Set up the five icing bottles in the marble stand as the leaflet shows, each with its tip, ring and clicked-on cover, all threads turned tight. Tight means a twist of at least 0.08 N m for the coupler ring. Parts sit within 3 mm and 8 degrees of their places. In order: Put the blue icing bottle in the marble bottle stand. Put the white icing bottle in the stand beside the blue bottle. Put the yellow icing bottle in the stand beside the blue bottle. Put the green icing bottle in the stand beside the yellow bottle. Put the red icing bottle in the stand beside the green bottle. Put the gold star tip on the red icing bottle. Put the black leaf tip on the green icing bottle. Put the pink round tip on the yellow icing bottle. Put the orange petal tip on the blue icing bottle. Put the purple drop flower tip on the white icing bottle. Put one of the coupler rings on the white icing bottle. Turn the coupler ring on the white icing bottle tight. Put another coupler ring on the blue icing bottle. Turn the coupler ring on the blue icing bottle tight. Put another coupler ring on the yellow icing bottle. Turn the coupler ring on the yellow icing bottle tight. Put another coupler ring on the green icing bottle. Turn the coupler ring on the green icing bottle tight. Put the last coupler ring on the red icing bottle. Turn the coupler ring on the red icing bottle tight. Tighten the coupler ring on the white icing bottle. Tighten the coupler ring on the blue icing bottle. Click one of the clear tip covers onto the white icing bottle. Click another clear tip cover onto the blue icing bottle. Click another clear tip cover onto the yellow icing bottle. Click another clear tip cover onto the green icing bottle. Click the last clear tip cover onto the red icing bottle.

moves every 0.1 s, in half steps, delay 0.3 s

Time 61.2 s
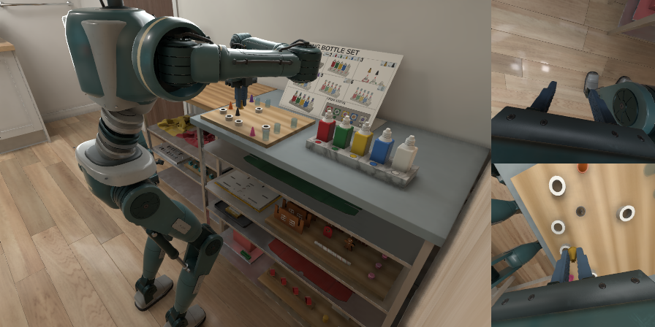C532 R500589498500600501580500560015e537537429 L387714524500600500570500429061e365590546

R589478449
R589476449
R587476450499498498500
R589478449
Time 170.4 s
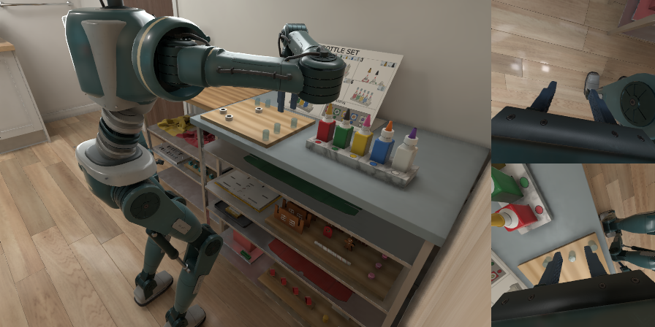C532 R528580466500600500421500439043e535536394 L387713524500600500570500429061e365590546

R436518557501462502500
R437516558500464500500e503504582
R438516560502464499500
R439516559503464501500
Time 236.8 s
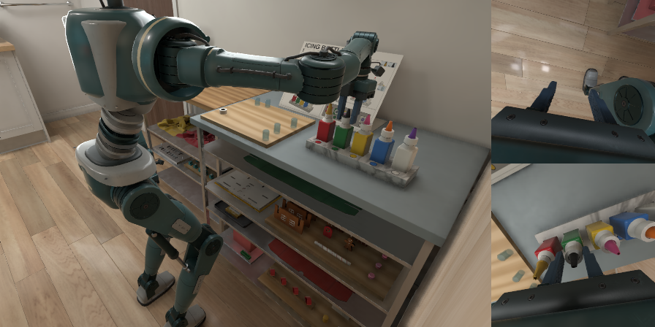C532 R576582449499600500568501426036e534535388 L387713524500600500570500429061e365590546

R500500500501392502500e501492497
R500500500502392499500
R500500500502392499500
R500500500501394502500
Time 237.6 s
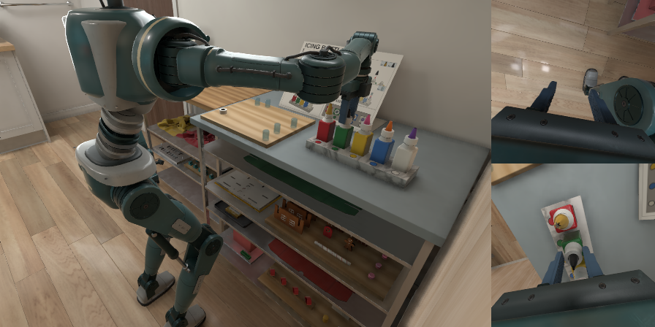C532 R576582449499600501569500572036e533535388 L387713524500600500570500429061e365590546

R500500500500392500500
R500500500500398500500
R500500500501420502500
R500500500501446502500e503492501
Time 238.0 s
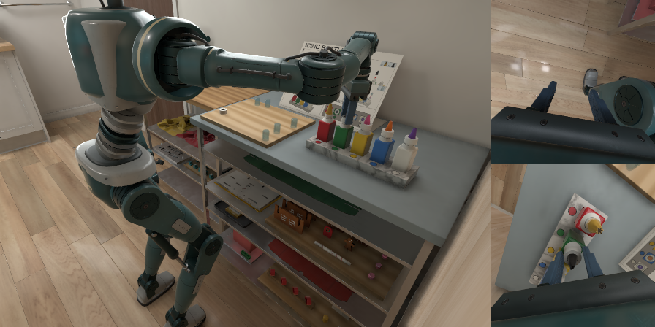C532 R576582449500600500494500600036e534535388 L387714524500600500570500429061e365590546

R500500500500472500500
R500500500
hold
R500500500500502500496
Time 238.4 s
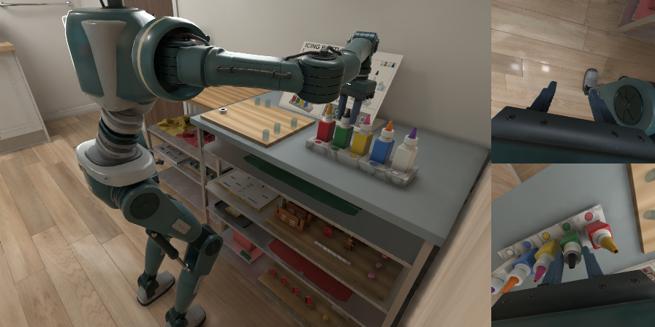C532 R576582449499600501444499583036e534535388 L387713524500600500570500429061e365590546

R500500500
R500500500500500500496
hold
R500500500500500500496
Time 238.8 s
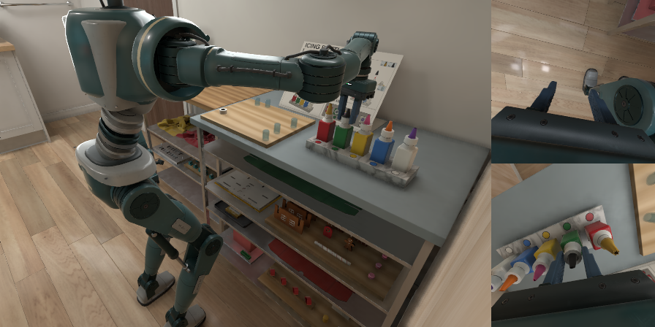C532 R576582449500600500443499582032e534534388 L387714524500600500570500429061e365590546

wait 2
R500500500500546500500
R500500500500590500500
R500500500497604499500
R500500500497606499500
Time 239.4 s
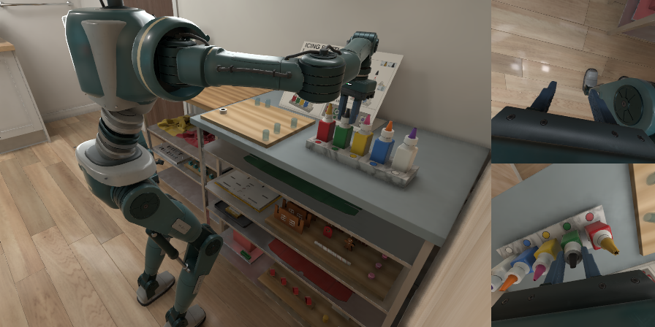C532 R576582449499600501447499585031e534534388 L387714524500600500570500429061e365590546

R500500500500608500500
R500502500500608500500
R499502498500608500500
R499502498498608501500
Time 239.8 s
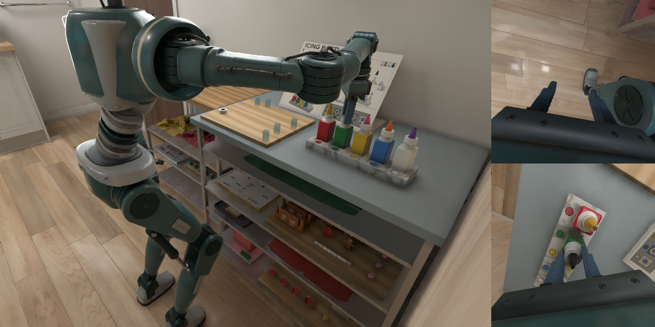C532 R576582449500600500524500597031e534535388 L387714524500600500570500429061e365590546

R500500500498606501500e503492501
R498500501498606501500
R498500501498608501500
R499500498498606501500
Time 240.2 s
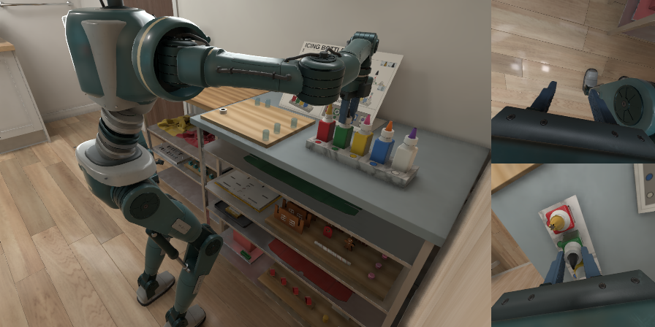C532 R576583449500600501592500540031e534535388 L387714524500600500570500429061e365590546

R499500498500606500500
R498500501500608500500
R498500501498608501500
R498500501498608501500
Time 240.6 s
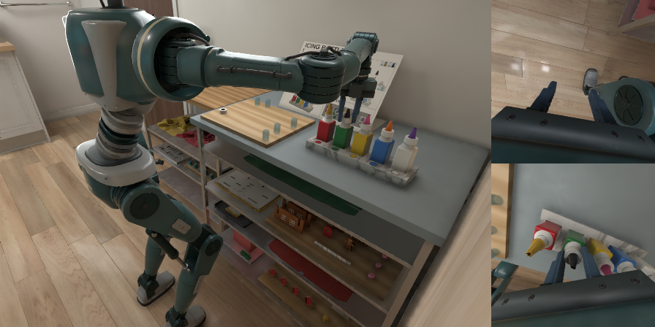C532 R576583449500600500595500470031e534535388 L387714524500600500570500429061e365590546

R500500500500606500500
R500500500500606500500e502494499
R500500500500608500500
R500500500499606498500
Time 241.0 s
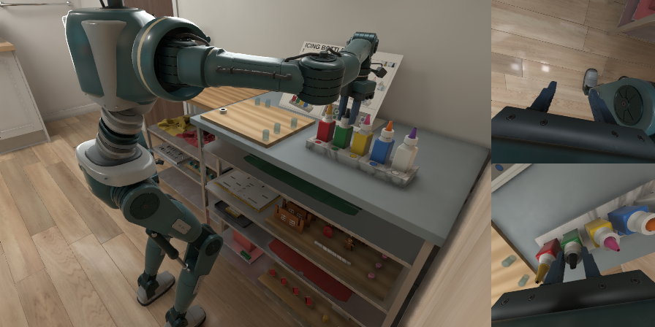C532 R576583449499600500543500410031e534535388 L387713524500600500570500429061e365590546

R500500500497606499500
R500500500498608501500
R500502500500606500500
R500502500500608500496
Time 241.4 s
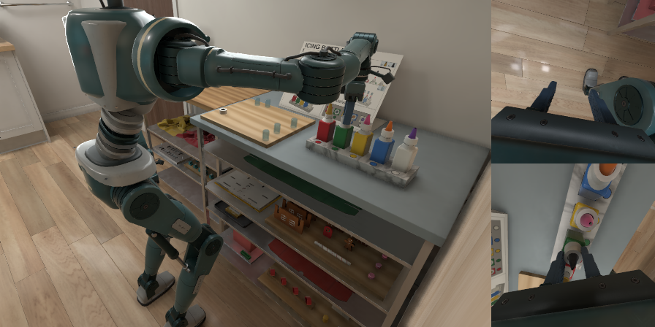C532 R576583449500600501463501407031e533535388 L387713524500600500570500429061e365590546

R499502498498608501506
R499502498498606501506
R499500498498584501500e499496498
R497500499498554501510
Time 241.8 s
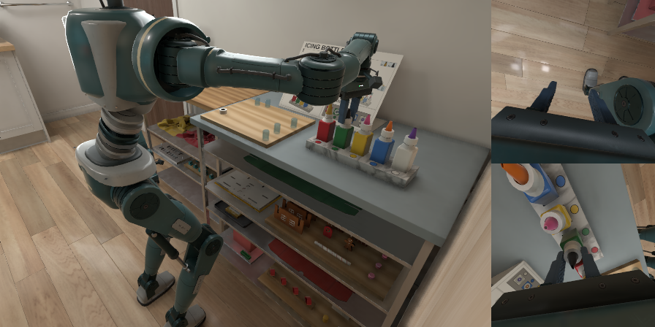C532 R576583449500600501407500462030e534536388 L387713524500600500570500429061e365590546

R498500501500528500507
hold
hold
R500500500500500500500
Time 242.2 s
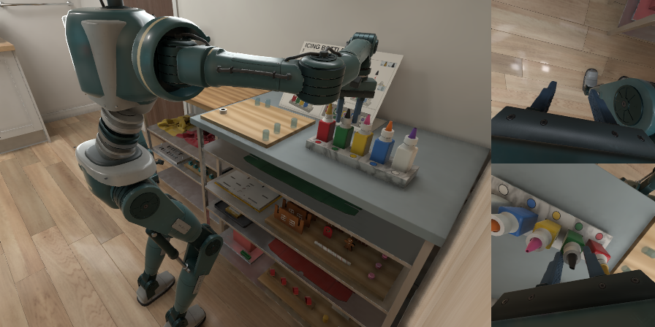C532 R576583449500600500401500516040e534535388 L387714524500600500570500429061e365590546

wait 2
R500484500
R500464500
R501444502500496500500
R495436504500492500500
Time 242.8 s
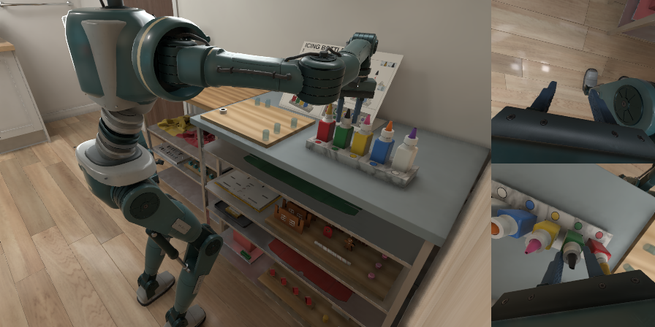C532 R576583449500600500402500518037e533535388 L387714524500600500570500429061e365590546

R479448516500482500500
R459466530500472500500
R446486541498466501500
R442500545500462500500
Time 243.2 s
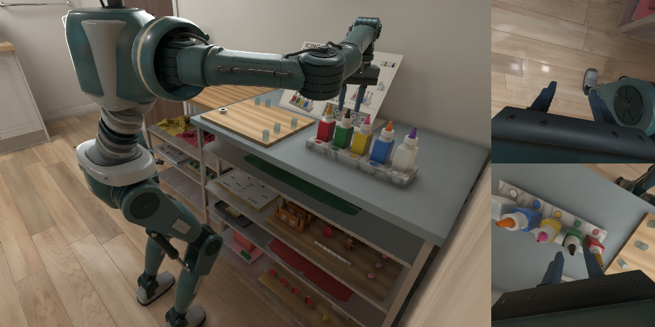C532 R575571450500600501401500513037e534532389 L387713524500600500570500429061e365590546

R440510546501462502500
R440514546501464502503e505498520
R440516546500464500500e507498523
R442516545500464500500e506502522
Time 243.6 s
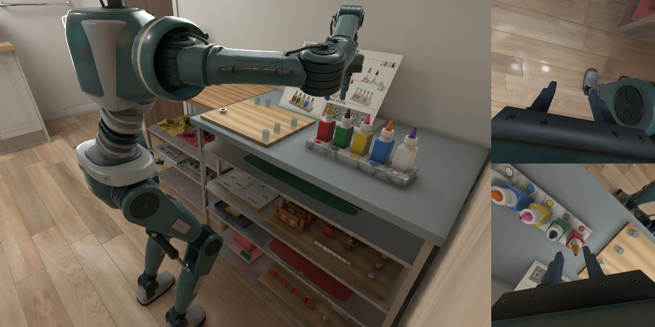C532 R565568458500600500401500489037e535532391 L387714524500600500570500429061e365590546

R442518545501464502500
R440518546501462502500
R440516546501462502500
R440516546500464500500
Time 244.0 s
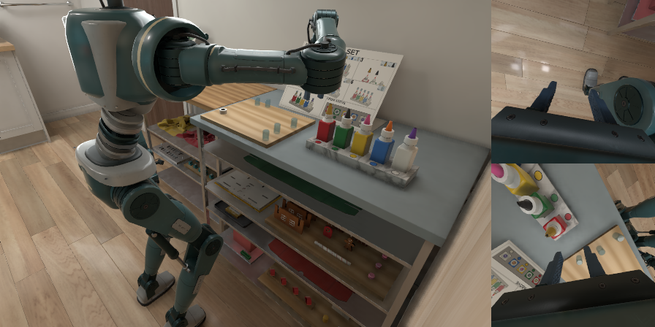C532 R552571468500600500407500462040e536532396 L387713524500600500570500429061e365590546

R440516546500464500500
R442516545501464502500
R440518546501462502500
R442518545500464500500
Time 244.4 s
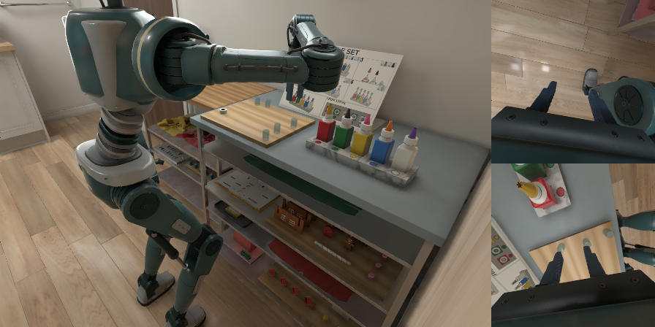C532 R538575478500600500422500437040e538534404 L387713524500600500570500429061e365590546

R440516546502464499500
R440516546502464499500
R440516546501462502500e495502555
R440516546501462502500
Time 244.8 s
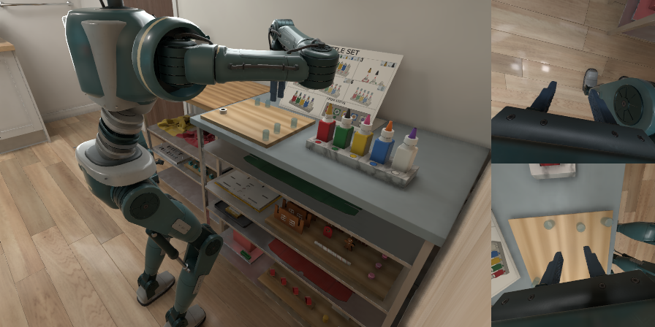C532 R525579488500600500443499418040e538535415 L387713524500600500570500429061e365590546

R442516545500464500500
R440518546500464500500
R442518545500464500500
R442516545502464499500
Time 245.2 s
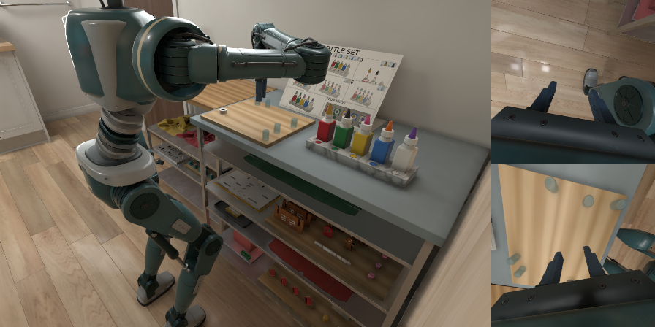C532 R512582499499600500469500405040e537536428 L387714524500600500570500429061e365590546

R440516546503462501500
R440516546501462502500
R442516545500464500500
R442516545500464500500
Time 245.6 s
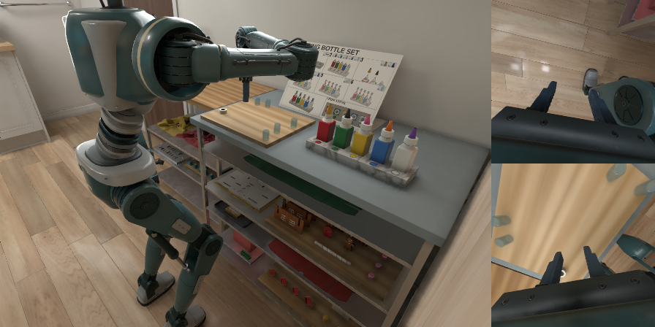C532 R498586509500600500496500400040e533538442 L387713524500600500570500429061e365590546

R444518542502466499500
R449518537503470501500
R466518527501480502500
R483516515500488500500
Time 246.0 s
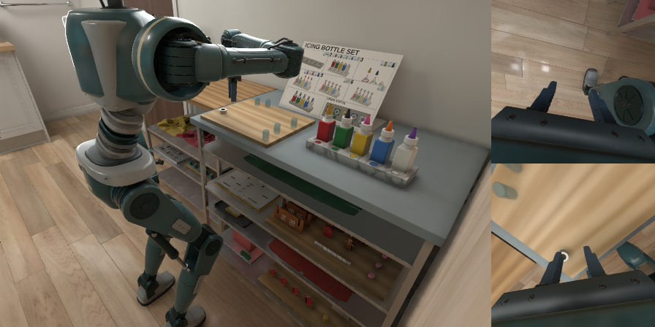C532 R485590519500600500525500403040e526540456 L387714524500600500570500429061e365590546

R494510505
hold
hold
hold
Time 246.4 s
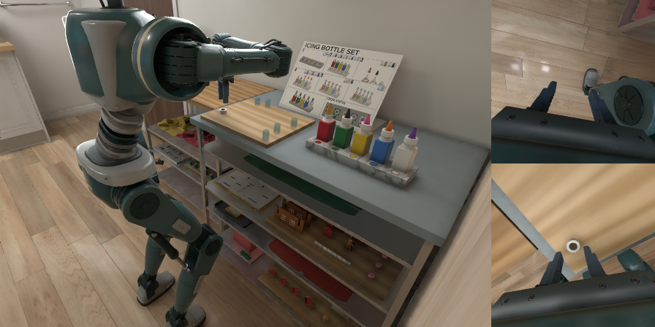C532 R477594525500600500541500409040e520542463 L387714524500600500570500429061e365590546

hold
R499512498
R498528496
R498540496
R499546498
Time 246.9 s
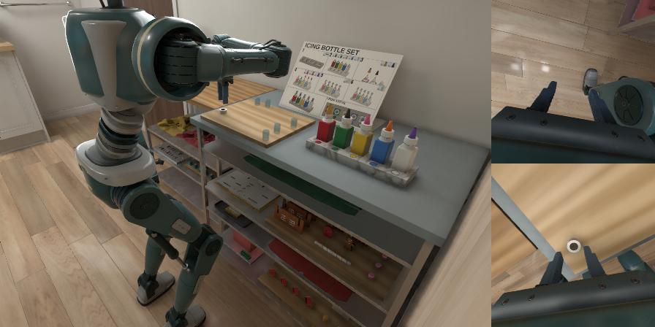C532 R477595525500600500541500409040e520542463 L387713524500600500570500429061e365590546

R500540500
R498526501
R500512500
hold
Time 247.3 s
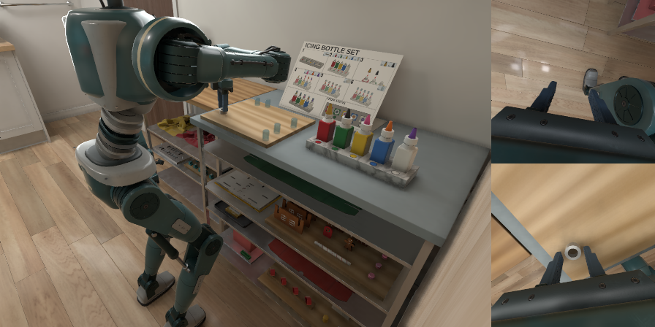C532 R477604524500600500541500409040e520546463 L387714524500600500570500429061e365590546

hold
R500500500500498500483
hold
hold
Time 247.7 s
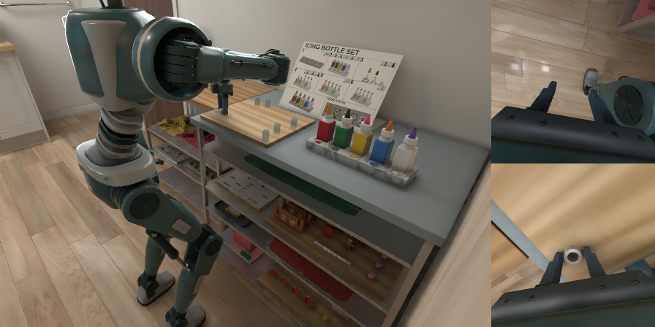C532 R477606524500600500541500409040e519548463 L387713524500600500570500429061e365590546

hold
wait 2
R500484500
R504470498500496500500
R522464485500486500500
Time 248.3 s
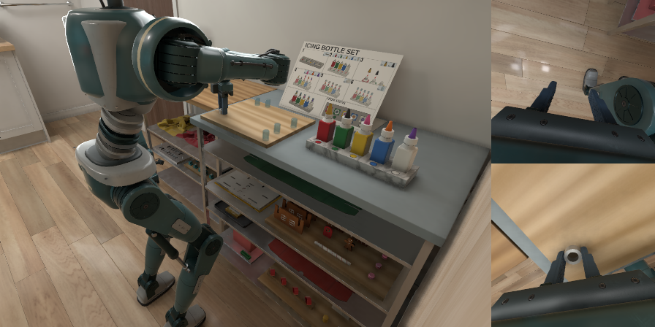C532 R477606524500600500542500409030e519548463 L387714524500600500570500429061e365590546

R541464470500476500500
R556468458500468500500
R564474452500464500500
R567476451498464501500
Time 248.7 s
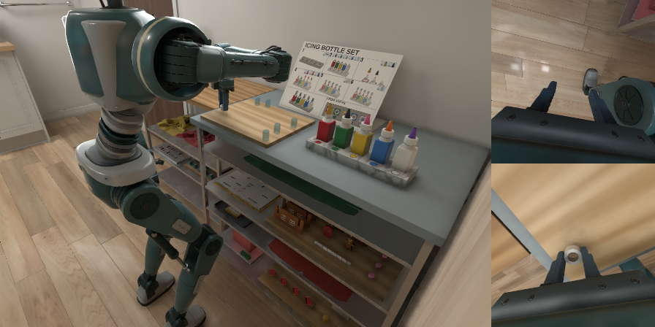C532 R479601523500600500546500411030e521545461 L387714524500600500570500429061e365590546

R569476450498464501500
R567476451500464500500
R567476451500462500500
R566476452500464500500
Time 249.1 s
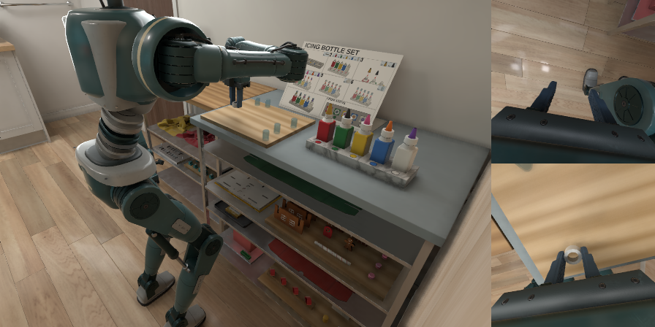C532 R494594512499600500570501429030e532540444 L387714524500600500570500429061e365590546

R568476453500464500500
R568476453500462500500
R567478451499462498500
R567478451499464498500
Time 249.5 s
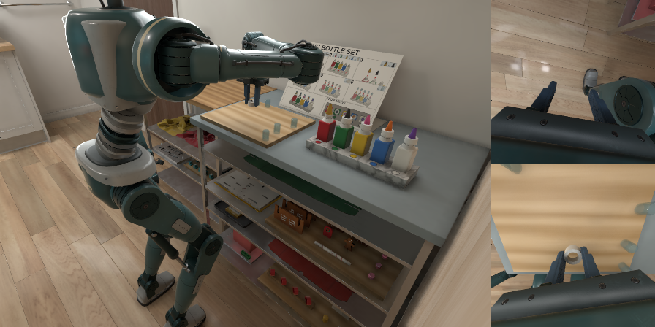C532 R507589502499600501586501448030e536538432 L387714524500600500570500429061e365590546

R569476450500464500500
R569476450498464501500
R567476451497462499500e500486447
R567476453500462500500e495484452
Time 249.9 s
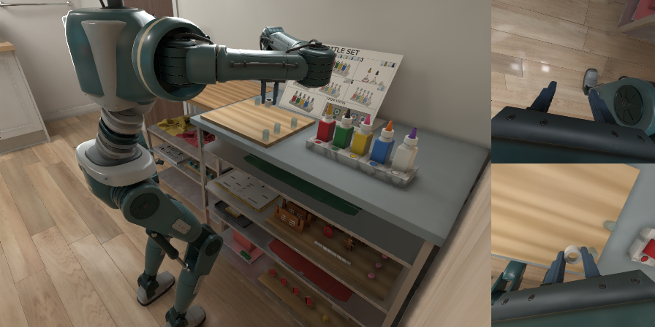C532 R522584491500600501597500474030e538536418 L387714524500600500570500429061e365590546

R567478451500464500500
R567478451500464500500
R567476451500462500500
R567476451499462498500
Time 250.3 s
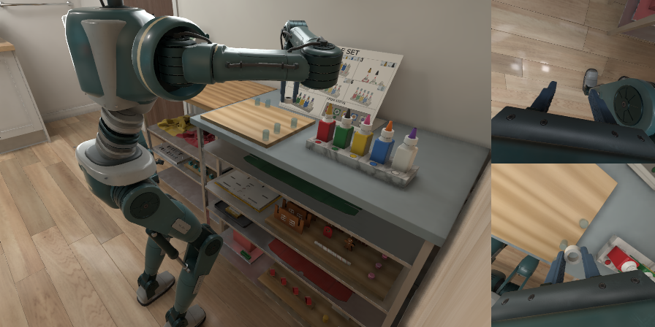C532 R538578480499600500600501503030e538533406 L387714524500600500570500429061e365590546

R567476451499464498500
R561480456500466500500
R555486461500470500500
R540494472500480500500
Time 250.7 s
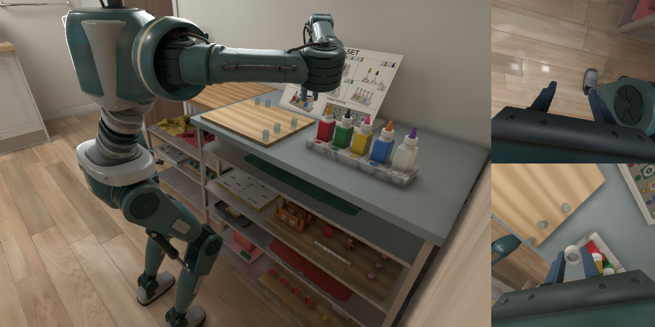C532 R553573469499600500595501531030e536532397 L387714524500600500570500429061e365590546

R523502483499490498500
R510504493499496498500
hold
hold
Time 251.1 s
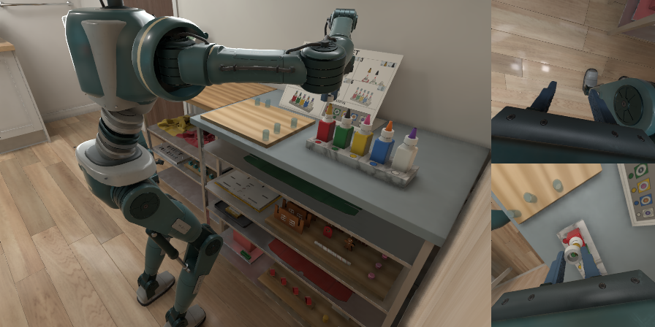C532 R564570461499600501586501550030e535531393 L387713524500600500570500429061e365590546

hold
hold
R500516500
R501530502
R501538502
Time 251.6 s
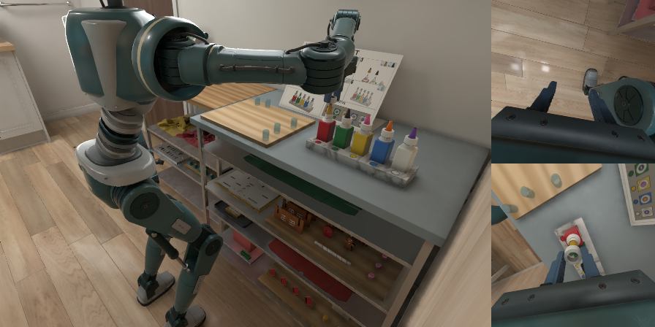C532 R566570460500600500586500552030e535531393 L387713524500600500570500429061e365590546

R498536501
R498532501
R500522500
R500512500
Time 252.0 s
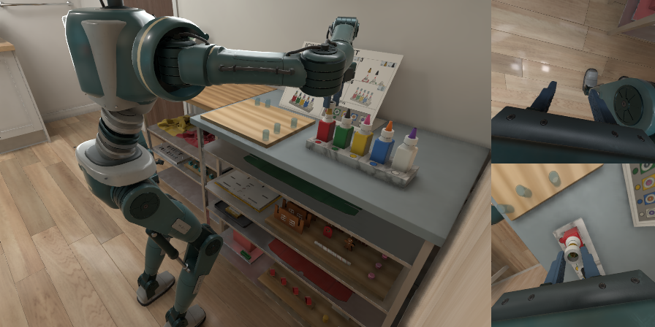C532 R566577460500600500586500552030e535534392 L387714524500600500570500429061e365590546

R500504500500506500500
R500504500500542500500
R500504500500582500500e502496499
R500504500498600501500
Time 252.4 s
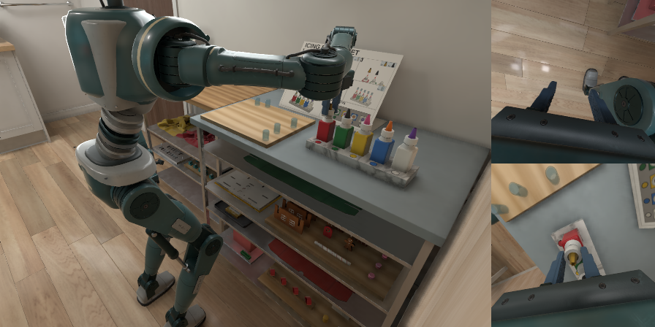C532 R566580460500600500586500552030e535534392 L387713524500600500570500429061e365590546

R500504500498604501500
R498504501500604500500
R497504499500602500500
R500504500500602500500
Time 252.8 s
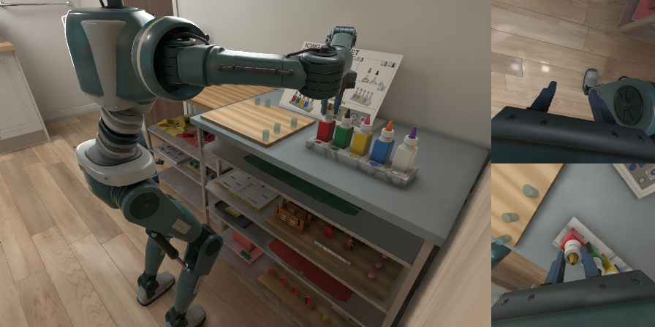C532 R566580460500600500600500503030e535534392 L387714524500600500570500429061e365590546

R500504500498604501500e502496499
R498504501498604501500
R500504500500602500500
R500504500500602500500
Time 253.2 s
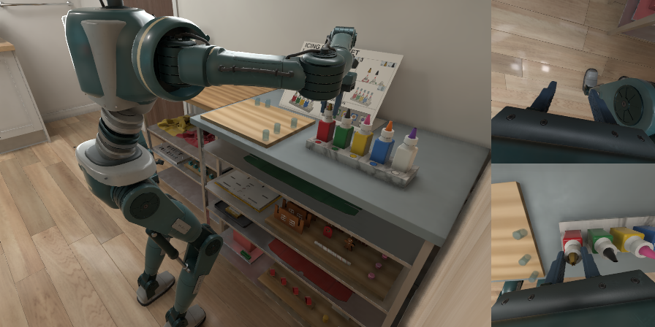C532 R566580460500600501574501432030e535535392 L387714524500600500570500429061e365590546

R500504500498602501500
R500504500498604501500
R500504500498602501500
R500504500498604501500e503496501
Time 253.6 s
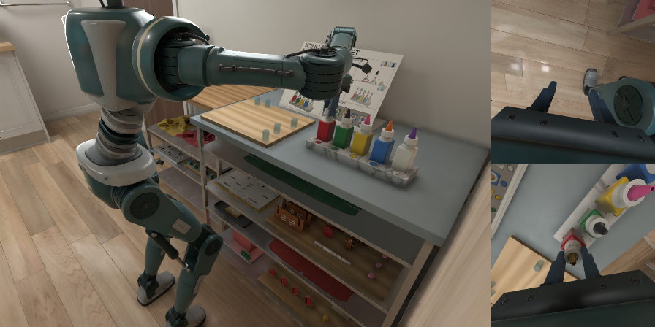C532 R566581460500600501504501400030e535534392 L387714524500600500570500429061e365590546

R500504500498604501500
R500504500498604501500
R500504500498598501500
R500504500498578501500
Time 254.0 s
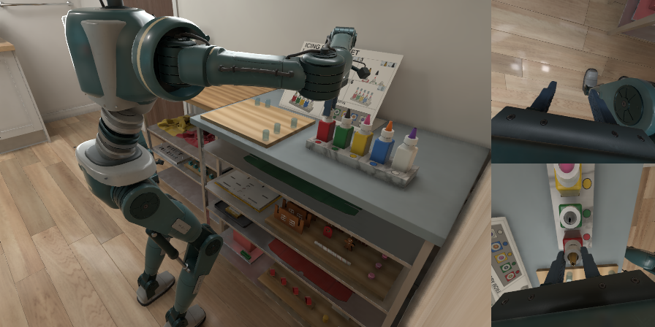C532 R566581460500600501433500426030e535534392 L387714524500600500570500429061e365590546

R500504500500552500510
R500504500500528500505
hold
hold
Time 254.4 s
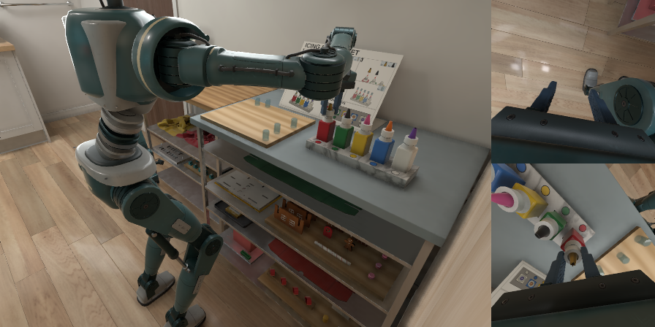C532 R566581460500600500401500487030e535534392 L387713524500600500570500429061e365590546

R498498501
hold
hold
hold
R500500500500456500500
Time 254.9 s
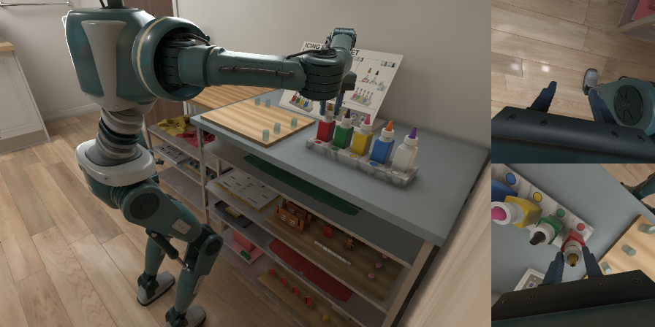C532 R566581460500600500400500499035e535535392 L387713524500600500570500429061e365590546

R500500500500410500500
R500500500500392500500e502494499
R500500500501392502500
R500500500501394502500
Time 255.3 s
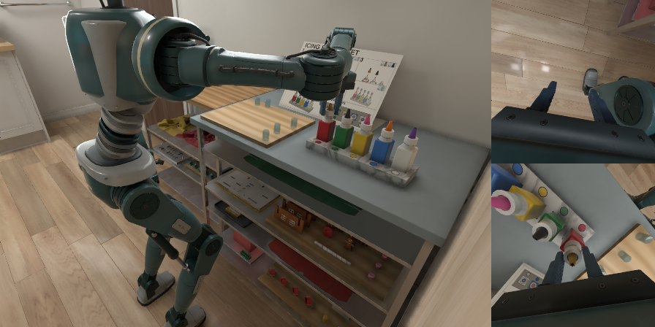C532 R566581460500600500403500476035e535535392 L387713524500600500570500429061e365590546

R500502500500392500500
R500500500500392500500
R500500500500394500500
R500500500502394499500
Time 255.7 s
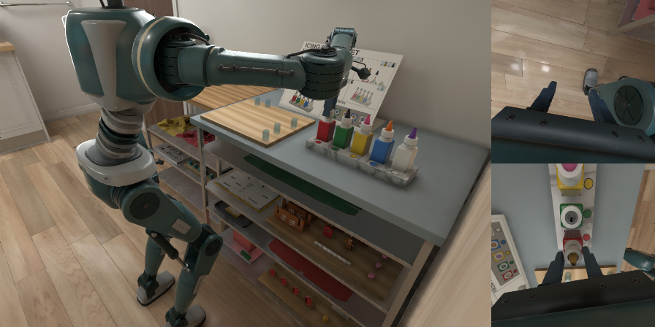C532 R566581460499600500452500412035e535534392 L387713524500600500570500429061e365590546

R500500500501392502500e501496497
R502500499500392500500
R500498500502394499500
R499500498501394502500
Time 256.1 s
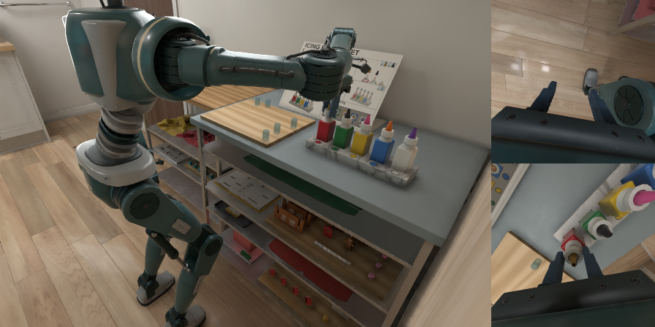C532 R566581460500600500531500405035e535535392 L387714524500600500570500429061e365590546

R500500500501394502500
R501500502500392500500
R500500500500392500500e502494499
R500500500500392500500
